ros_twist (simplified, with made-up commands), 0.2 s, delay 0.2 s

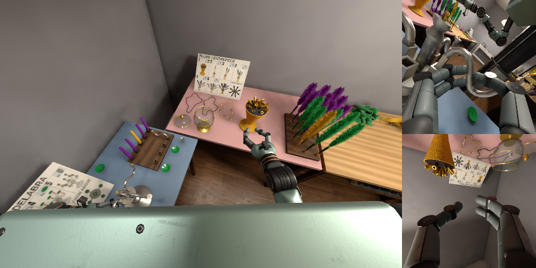R 450 -242 1086, 97 8 -25, -12 98 -17, 23, tips 0 -20 145, 12 20 147, -12 20 147. L 149 348 951, 0 -100 -8, -79 -4 61, 5, tips 0 12 128, 12 -10 131, -12 -10 130. Base. Camera 120 0 1592, 54 -1 -84, -2 -100 0

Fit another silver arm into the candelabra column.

right_twist: {linear: {x: 0.000, y: 0.000, z: 0.000}, angular: {x: 0.00, y: 0.00, z: 0.00}}
right_gripper: {position: 0.024}
right_thumb: {thumb_x: 0.000, thumb_y: 0.000, thumb_z: 0.000}
right_index: {index_x: 0.000, index_y: 0.000, index_z: 0.000}
right_middle: {middle_x: 0.000, middle_y: 0.000, middle_z: 0.000}
left_twist: {linear: {x: 0.000, y: 0.000, z: 0.000}, angular: {x: 0.00, y: 0.00, z: 0.00}}
left_gripper: {position: 0.000}
left_thumb: {thumb_x: 0.000, thumb_y: 0.018, thumb_z: 0.012}
left_index: {index_x: 0.000, index_y: -0.012, index_z: 0.007}
left_middle: {middle_x: 0.000, middle_y: -0.014, middle_z: 0.012}
cmd_vel: {linear: {x: 0.000, y: 0.000}, angular: {z: 0.00}}
